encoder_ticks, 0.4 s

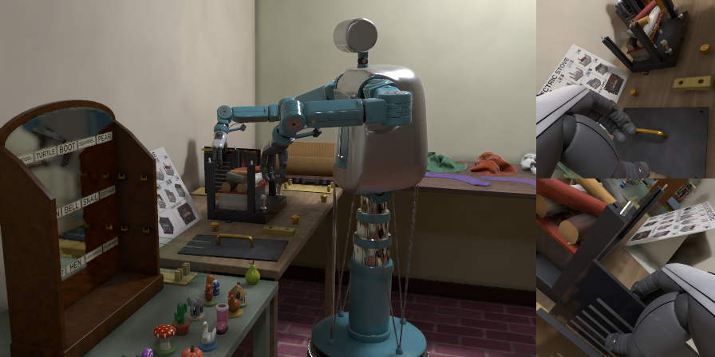R joints 63 42 -47 51 93 -76 -73, 569 -353 139, -1 -3 -100, 37 93 -3, 18, tips 15 30 124, 24 63 125, 6 63 125. L joints 80 87 -77 93 121 -66 -62, 422 441 254, 0 0 -100, -50 87 0, 34, tips 15 -22 124, 24 -71 125, 6 -71 125. Torso joints 325. Base. Camera 601 2173 644, -9 -97 -22, -100 9 0
2761,2527,1514,2633,3107,1181,1223,18,15,30,124,24,63,125,6,63,125,2957,3040,1167,3110,3428,1298,1340,34,15,-22,124,24,-71,125,6,-71,125,325,0,0,2048

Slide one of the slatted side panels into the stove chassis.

2764,2525,1485,2618,3127,1201,1208,18,15,31,125,24,64,125,6,63,125,2957,3039,1166,3109,3428,1298,1340,34,15,-22,124,24,-71,125,7,-71,125,325,0,0,2048
